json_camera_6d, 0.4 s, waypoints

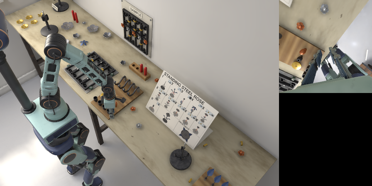R -169 127 1625, 0 60 80, 2 80 -60, 33. Base. Camera 1468, 0 -60 -80
{"arm": {"position": [-0.169, 0.127, 1.625], "rotation": [1.000, -0.019, 0.014, 0.023, 0.796, -0.605], "gripper": 0.033}, "base": [0.000, 0.000, 0.000]}

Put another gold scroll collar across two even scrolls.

{"arm": {"position": [-0.169, 0.127, 1.625], "rotation": [1.000, -0.018, 0.014, 0.023, 0.796, -0.605], "gripper": 0.033}, "base": [0.021, -0.055, 0.002]}
